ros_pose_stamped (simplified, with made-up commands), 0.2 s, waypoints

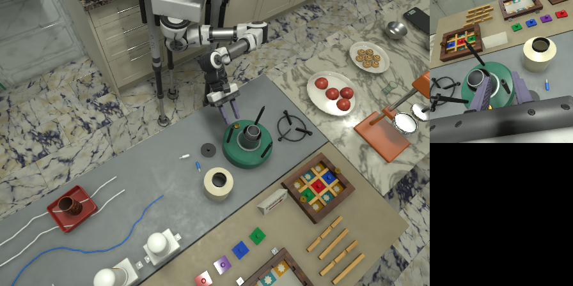R 627 302 253, 55 51 -66, 68 -73 -1, 37. Base. Camera 1159 233 1104, -44 2 -90, -15 98 10
pose: {position: {x: 0.6271, y: 0.3025, z: 0.2527}, orientation: {x: -0.848, y: -0.333, z: -0.382, w: 0.153}}
gripper: {position: 0.0367}
base: {forward: 0.0000, left: 0.0000, turn_left: 0.000}

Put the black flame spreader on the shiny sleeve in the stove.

pose: {position: {x: 0.6347, y: 0.2569, z: 0.2324}, orientation: {x: -0.853, y: -0.328, z: -0.379, w: 0.146}}
gripper: {position: 0.0318}
base: {forward: 0.0000, left: 0.0001, turn_left: 0.000}
